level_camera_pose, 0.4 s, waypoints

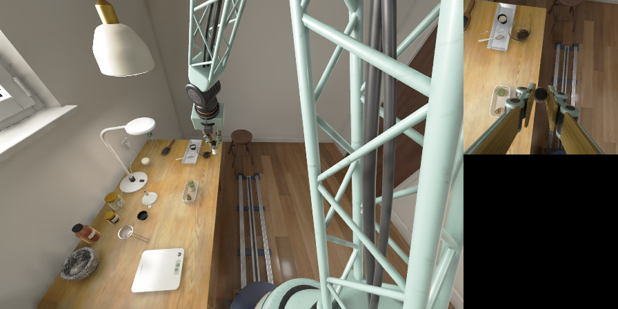R -91 501 623, 0 93 36, 100 2 -3, 22. Base. Camera 1704, 0 69 73, 100 0 0
R477625406500593536600502497022 B500500500

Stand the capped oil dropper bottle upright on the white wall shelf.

R493607409502593536600500496000
